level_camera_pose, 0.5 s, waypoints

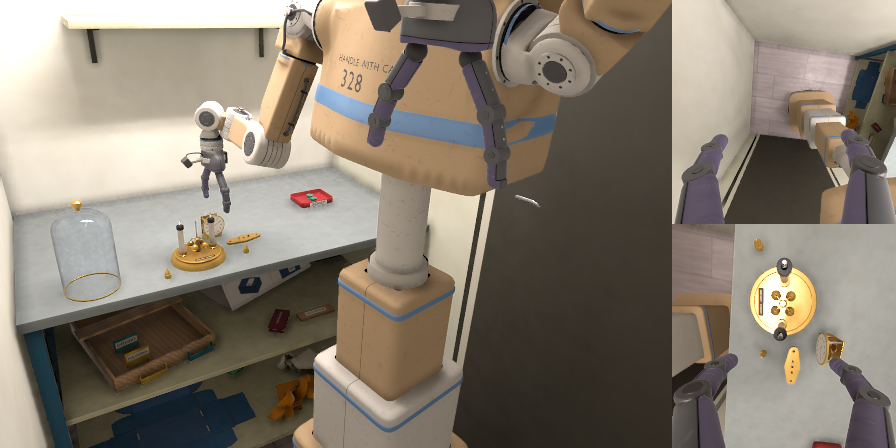R -314 547 1290, 0 100 0, -62 0 78, 107, tips 0 -62 146, 0 61 147. L 96 139 464, 0 100 0, -65 0 76, 126, tips 0 75 146, 0 -74 147. Base. Camera 1507, 2 43 90, 100 -4 0
R422637572500600500438500578107t500500500i500500500 L524535366500600500435500576126t500500500i500500500 B500500500

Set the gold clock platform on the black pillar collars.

R434656589500600499440501580075t500513500i500479495
